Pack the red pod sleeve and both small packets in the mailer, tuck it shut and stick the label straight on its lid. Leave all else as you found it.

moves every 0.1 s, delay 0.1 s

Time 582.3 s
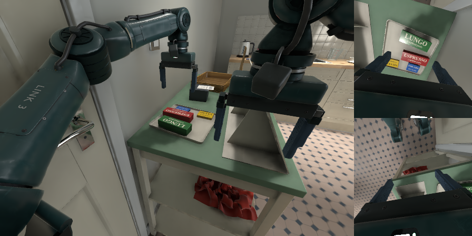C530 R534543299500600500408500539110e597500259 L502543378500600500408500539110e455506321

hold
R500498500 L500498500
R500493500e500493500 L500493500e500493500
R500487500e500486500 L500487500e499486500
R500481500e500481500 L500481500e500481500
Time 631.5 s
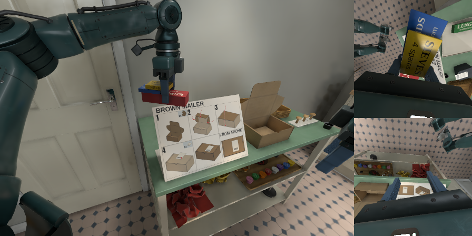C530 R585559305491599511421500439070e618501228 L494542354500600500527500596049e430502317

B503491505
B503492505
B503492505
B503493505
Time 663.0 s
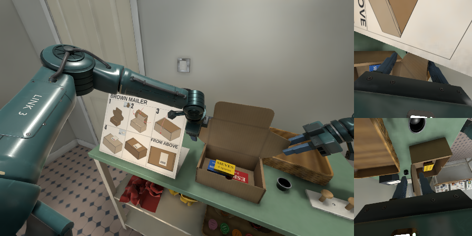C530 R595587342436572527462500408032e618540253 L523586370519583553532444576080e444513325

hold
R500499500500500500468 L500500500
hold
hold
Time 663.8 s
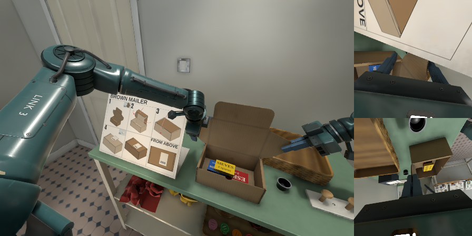C530 R595587342436572526462500407002e617540254 L523586370519583553532444576080e444513325

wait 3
R500500499500503500500 L499500496500497500500
R499500497500507500500 L497500492501494501500
R498501494500512500500 L497500488501489502500
R496501492500516500500 L498500487500484502497
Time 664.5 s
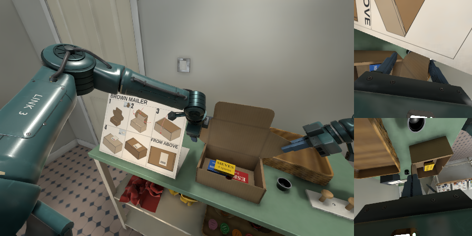C530 R594587342438572531455500411002e621539248 L522586368514583554528444578081e446512324

R494501491499521500500e515487471 L500500487499480502500
R493501491499524500500 L502501488498478502491e530496497
R491501491498525500500 L504501489496477500500e527497497
R490501492498525501500 L505502488494478497485
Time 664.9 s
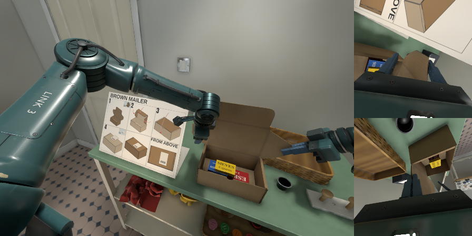C530 R592586338452572551429501430003e627532235 L522585363495584555503445584071e457510323

R489501494499523501500 L505502490492480492500
R488501495498522501500 L505503491492482487478
R489501496498520501500e493474503 L505503493493484484500
R490501496498518501500e494485505 L505503494495486482500
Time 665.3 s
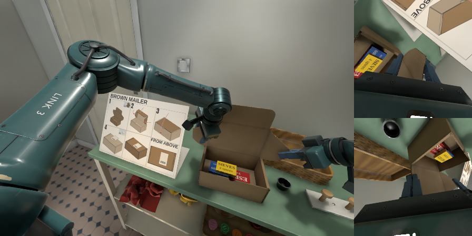C530 R588586335472571565409501459003e626520232 L524584359493589544470456585044e456512324

R490502497498516501500e496495506 L505503494497487480500
R491502498498516501500e498503507 L505502495499487479483
R491502499498516501500e499506509 L504503496500486479500
R492502500498517501500 L504503497502486479500
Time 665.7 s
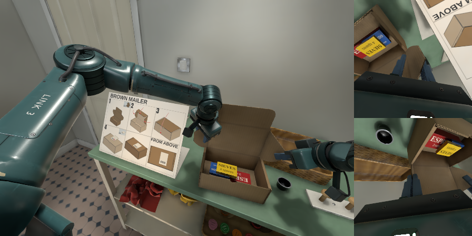C530 R584586334489571570401501483002e625520234 L526584357511590542442472577028e447514325

R491502501498517501500 L504503497504487479500
R491502501498517501500 L503504497505487480500
R492502501499517500500 L502503497506488481500
R493501501499516500500 L502503497506488482500e489508501
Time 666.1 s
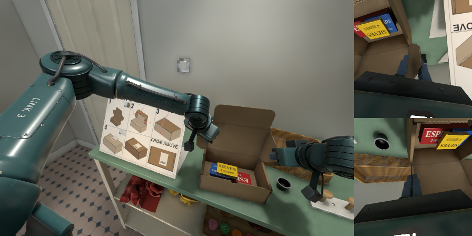C530 R580586334506571570400500509002e622522241 L527586356528582551422488561025e440517326

R494501501499512500500 L502503498505491486500
R496501501499508500500 L501501499504494491476
L501500499502497495500
hold
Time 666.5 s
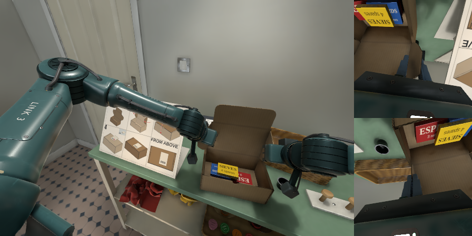C530 R578586334518571568403500525002e619522246 L528586355535572560414500551021e438520326

hold
R501501499499501500500
L497500502
hold
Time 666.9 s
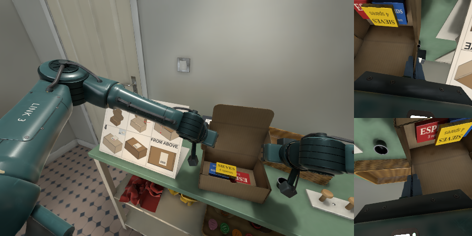C530 R577586334516571568403499524003e619521246 L528586354537572559415501552003e438520326

R503501500
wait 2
R502501500499503500500 L500500500500491501500
R501501500500504499500 L503500499501484500500
R500503498502505499500 L505501497503481499500
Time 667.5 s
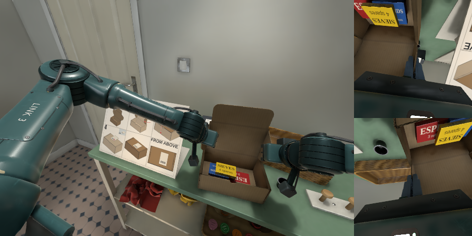C530 R577586334517571568403499525003e619522247 L529586354532572562411500545003e443520327

R499505497505505498500e497503506 L504502495506481498500e533501501
R499508494511505496500e499510506 L502505492512486497500e530504501
R499512491516504495500e502520505 L499508491517492495500e525509501
R499514491519503494500e502526506 L497509490520497495500
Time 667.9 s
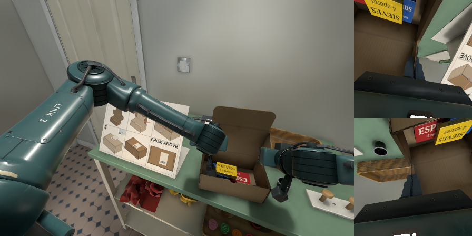C530 R576588332524561576405499530003e619527249 L530588351519561577403501524003e455522328

R500515491519502494500 L496510490520499495500
R501516492519501493500 L496512491521501495500
R501516493519500493500 L496512492521501496500
R501513495516500494500e501538498 L497510494517501497500
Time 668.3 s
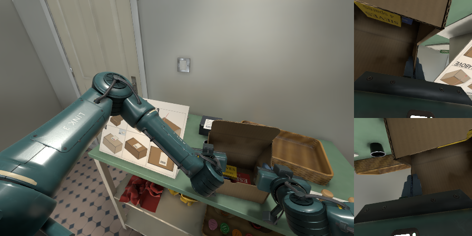C530 R575595329527533591405497530003e619541251 L529592347524533591403502525003e464531328

R502510496511500495500e501534494 L497508495513501498521
R502505498506500497500e501519496 L498505497507501499500e506513501
R501502500
hold
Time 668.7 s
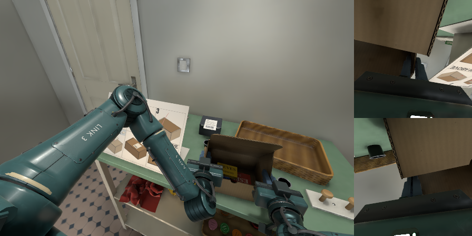C530 R575598327528518594404498529002e620550249 L528595345527517595404501527021e467536328

hold
hold
L499501496497500501500
L497502489492500502500
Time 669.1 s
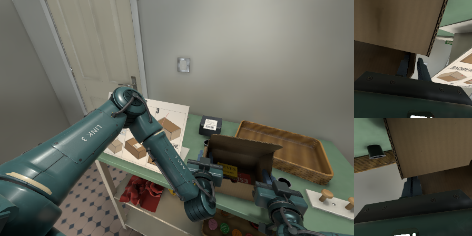C530 R575598327528518594404498528002e620550249 L528595345526519595404501527024e467536328

L494502480486500504500
L491503473481500506500e487489502
L489503470478501507500e483487502
L485501472476502508500e474487502
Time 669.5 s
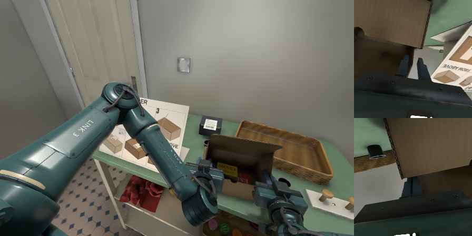C530 R575598327528518594404499528002e620550249 L524596334524545586404500527024e461532329

L474496485473505510500e447477501
R500500500 L464491500470509511532e424470493
L464484508472513511500e416473485
L471478510477519511500e428478478
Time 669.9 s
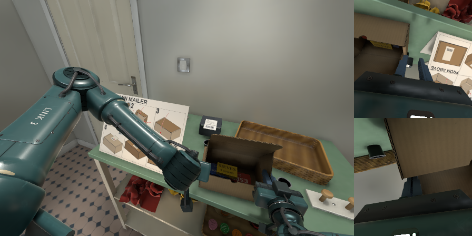C530 R575598327528518594404499528002e620550249 L511592332523579557408498540038e433522326

L482472512483526509500e445485477
L492467514489531507500
L499465515494535507500
L504465515497537507500
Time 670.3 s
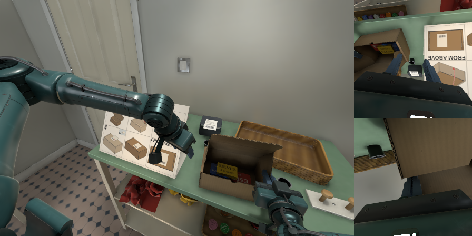C530 R575598327528518594404499528002e620550249 L506578337531590529435498576056e415517318

L510466515500538508500
L515469515503538508500
L522473515506537508500
L528476514509535508500e535489509
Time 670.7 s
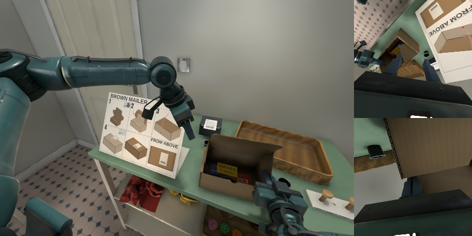C530 R575598327528518594404499528002e620550249 L513564344533593514486491599056e421515320

L534480509509530507500e539487508
L538485503507524505500e541490507
L543492497505516503500e543493506
L546498492503509502500e544495503
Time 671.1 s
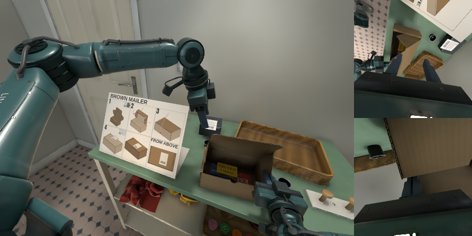C530 R575598327528518594404499528002e620550249 L529558346530595511523481595056e439510323

L549502487502504501500e546496501
L551504484e547498498
L552505483e548499495
L549506483e546502493
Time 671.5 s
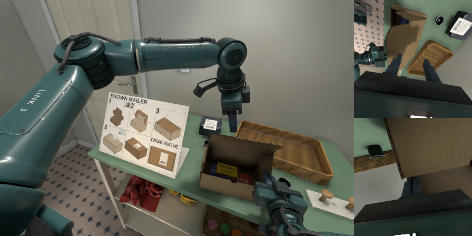C530 R575598327528518594404499528002e620550249 L552559339530595512527480594056e460509322

L533509482e530502494
L515513482
L502517484
L498522485
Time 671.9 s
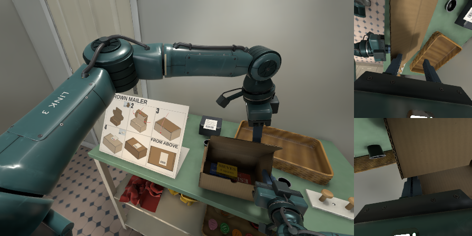C530 R575598327528517595404498528002e620550249 L560564331530595512527480594055e469510321

L498526490
L499530495
L500529501e500510504
L501527506e502510503
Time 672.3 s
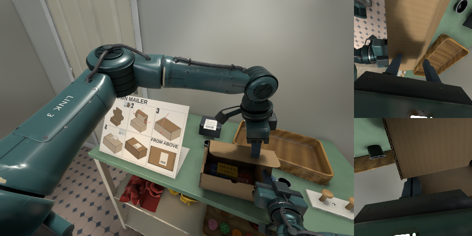C530 R575598327528517594404498529002e620550249 L560575328530595511527480594056e468514322

L502522509496500501500e504514504
L502519510491500502500
L502516511486500504500
L502515511483500505500
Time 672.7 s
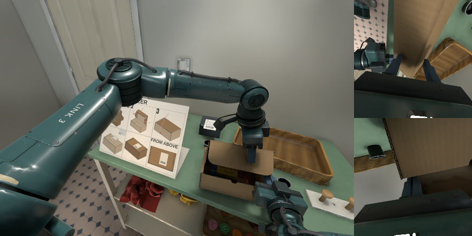C530 R575598327528518594404498529002e620550249 L561582332526596499528493596056e472522324

L502513511483500505500
L502512511485500504500
L502510509489499503500
L501509507493499502500
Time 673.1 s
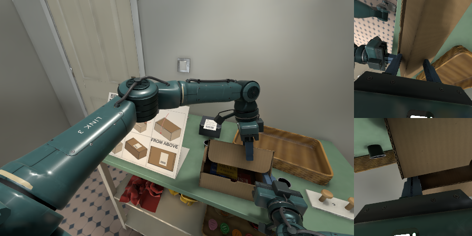C530 R575598327528518594404499529002e620550249 L562586335520595477527517595057e480530323

L500507504496500501500
hold
hold
R499500500500500500500
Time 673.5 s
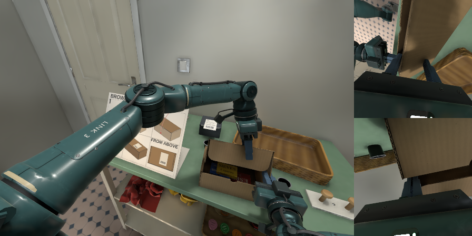C530 R575598327528518594404499529002e620550249 L562586336520595474527520594057e482532322

hold
hold
R500500500500499500522
hold
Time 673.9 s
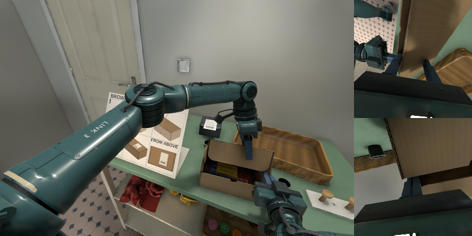C530 R575598327528517594404499529007e620550249 L562586336520595474527520594057e482532322

hold
hold
R500501500
R499500496496500501500
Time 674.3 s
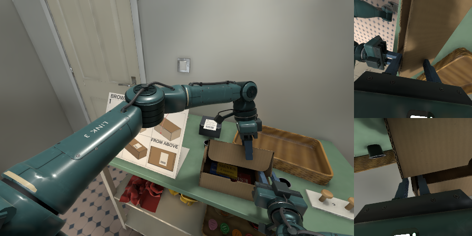C530 R575598327528517594404499528024e620550249 L562587336520595474527520594057e482532322

R498499491491500503500
R496498483484500505500
R494497476476499506500e509472488
R502495474471497506500 L499506499505500499500
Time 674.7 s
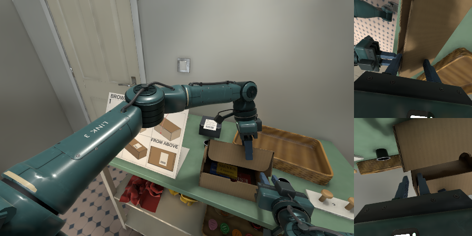C530 R573597320526541588404500528024e623543245 L562586336520595474527520594057e482532322

R511493475469495507500 L498509496511500497500e481489506
R521491479470494507500 L497512494515500496500
R529489484473493507500 L497512493516500496500
R527490490478493506500e507482466 L497513493517500496500
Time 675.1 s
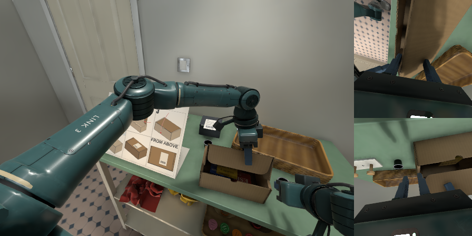C530 R582593311514576563402502519024e628527228 L562590333525597494528499596057e474527324

R521492493483495505500e503493481 L497513493518500495500
R512495495489497503500 L497513492518500495500
R505498498 L497512492518500495500
L497509491516500495500
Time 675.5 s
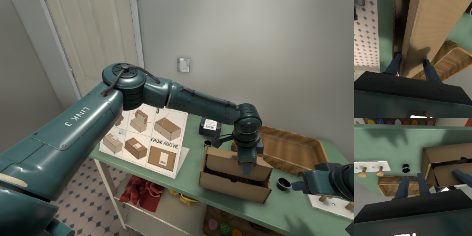C530 R588591309507586550401500514024e629525223 L560595330533592521526469592057e471520324

L498506492513500496500
L499504495508500498500
hold
hold
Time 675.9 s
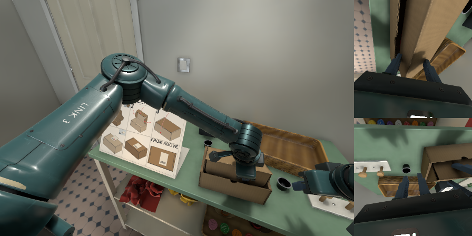C530 R588591309507586550401500514024e629525223 L560597328537587533525456586057e472517322

R500501500500499500476 L500501500499500501513
R500500501499497500500 L500502498495500502500e500500500
R501499502498495499500 L499503496490500503500
R502498505498492498500 L498504496486500504500
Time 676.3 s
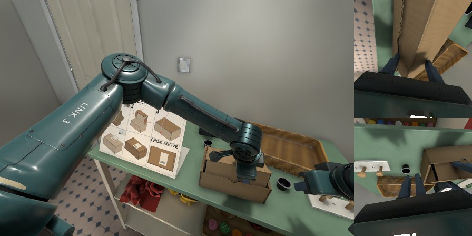C530 R588591309505587549400501510004e629525223 L559597327535590527526463589070e472517323

R502498507497488498500 L497506494483500505500
R503498508496485497500 L498506494482500505500
R503498508496485497500 L499506496482500505500
R503498507496485497500 L499506497482500505500
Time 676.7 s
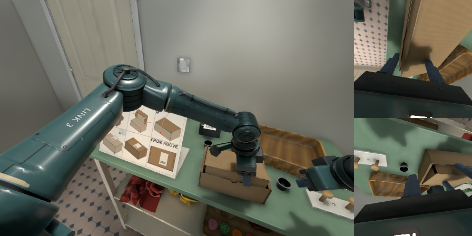C530 R589590312499590545401505489000e628524225 L559599325528596504527488595070e471525325

R504498507496485497500 L499507498483500505500
R504498507495484497500 L500508499486500504500
R503498507495484497500 L500509499489500503500
R503498507496485497500e496496510 L500506499493500502500
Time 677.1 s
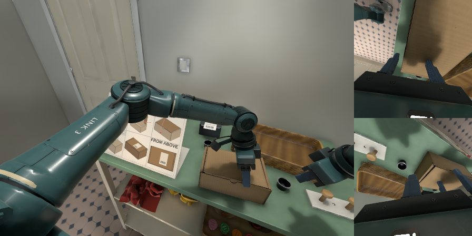C530 R591589315494593537406507466000e628524228 L559601324522596484527509596070e473532326

R504497508496485497500e496496510 L500501500e502500499
R504497508496485497500e496498511 L500489500e500491499
R504498507496485497500e496499512 L500477504501500500468
R504497507496485497500e496499511 L498475517509499499500
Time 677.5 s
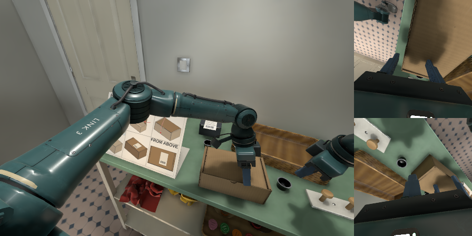C530 R593588318490595529417508445000e626522233 L558597325522596483527511596070e473529325

R504498507496484497500e495500513 L497483531517499498500
R504498507496484497500 L495492546525499497500
R505498507496485497500 L494498558532498497500
R505497507496485497500 L494499562534497497500e498483496
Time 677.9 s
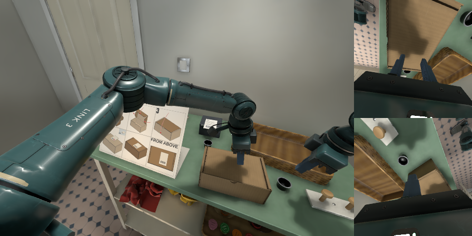C530 R594587321488597520433507426000e624522238 L557592344525595518525475594038e470521324

R504497507496485497500 L494499562534497497500e503486495
R504498507496485497500 L494498561535498497500e505495497
R504498507496485497500 L494497559534499497500e502509502
R502498507496487497500 L494496555532499496500e499523507
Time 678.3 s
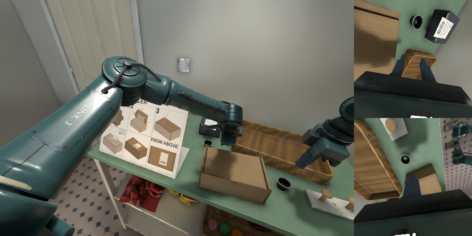C530 R596586324489599511452505413000e620523245 L554592371528573563520432570038e471520324

R499498507496488498500 L494497549529498496500e499528507
R496498507497489498500 L496497534521498497500e500524505
R494499507498491498500 L498498518512499499500e500516503
R491499506498493498500 L499499508506499500500
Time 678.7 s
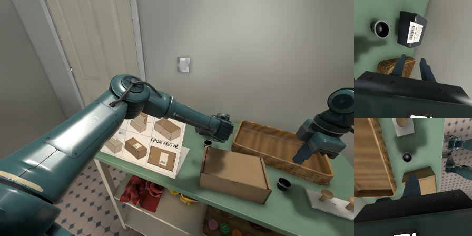C530 R595585327490599505467501406000e616522251 L552591386529549582516413546038e471529326

R488499506499495499500 L499500502502500500500
R485499507499497499500 L500500500
R482500506499498499500
R480500506500499500500
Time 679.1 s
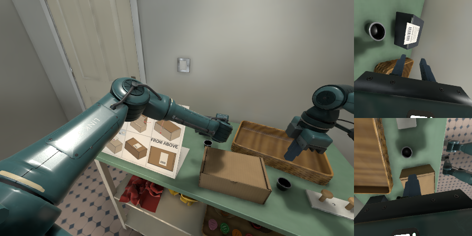C530 R588585330492600502473500404000e613522256 L552591386529547583516412544038e471530326

R479500506
R479500506e490496510
R480500506
R486499505
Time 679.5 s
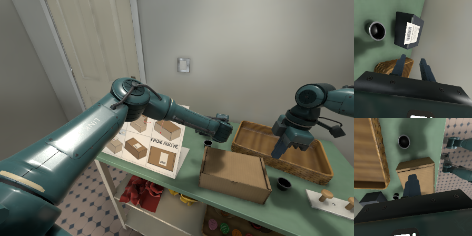C530 R579585333491600502473500404000e609521260 L552591386529547583516412544038e471530326

R491500503
hold
hold
hold
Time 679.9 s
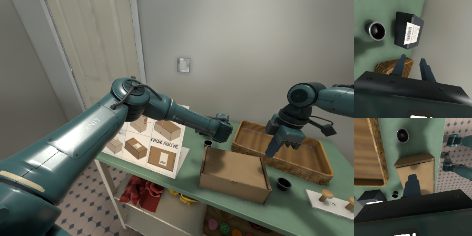C530 R577585334491600503473500404000e608521261 L552591386529547583516412544038e471530326

L497503504
L494507508
L490513514
L487518519e491521505
L487519522e489523504
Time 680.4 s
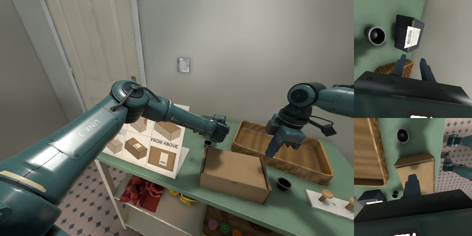C530 R577585334491600503473500404000e608521261 L549595391529547583516412544038e468535327

L489519522e497519502
L495515520
L499512518
L501510513
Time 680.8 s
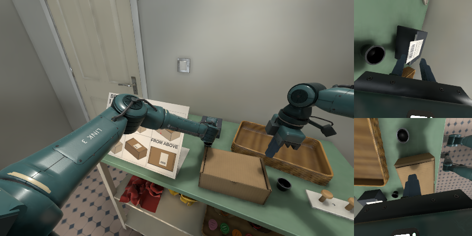C530 R577585334491600503473500404000e608522261 L546603400529547583516412544038e469543327

L501505508
L501502504
hold
hold
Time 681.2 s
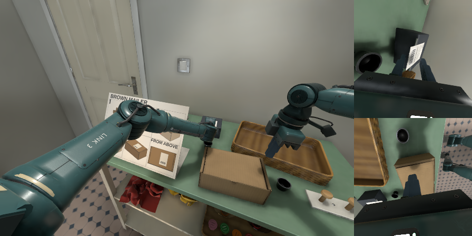C530 R577585334491600503473500404000e608521261 L546605403529547583516412544038e470545327

L500499500500500500462
hold
hold
hold
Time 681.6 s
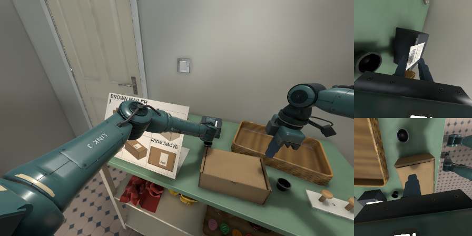C530 R577585334491600503473500404000e608521261 L546605403529547583516412544021e470545327

hold
hold
L499502499
hold
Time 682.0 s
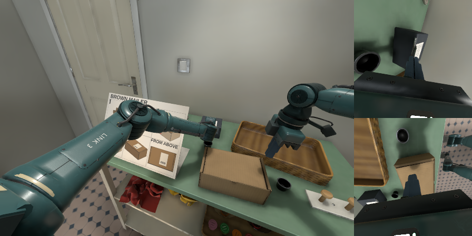C530 R577585334491600503473500404000e608522261 L546604404529547583515411544000e470545327

hold
L500500497
L501496496
L503489493
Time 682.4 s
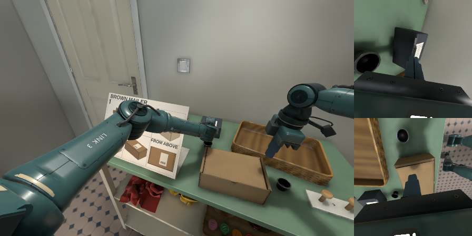C530 R577585333491600503473500404000e608521261 L546604403529547583515412544000e470544327

L504481491
L507479487
L511479483e503483499
L515479476e506483498
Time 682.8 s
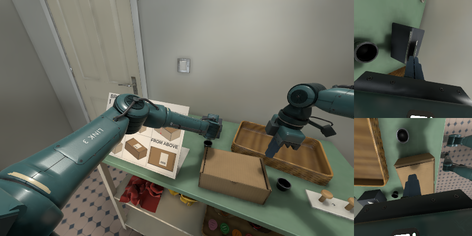C530 R577585333491600503473500404000e608522261 L549596398529547583516412544000e469537327

L517480471e507484497
L516482466e507483496
L512487461500499500500
L507492456501499500500
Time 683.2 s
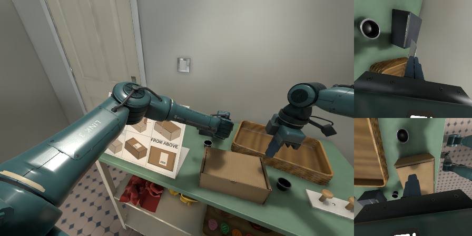C530 R577585333491600502473500404000e608521261 L556587385529547583516412544000e472530326

L502496453501499499500
L499498451502500499500e503493498
L497501450e506493497
L496502449501499499500e509496496
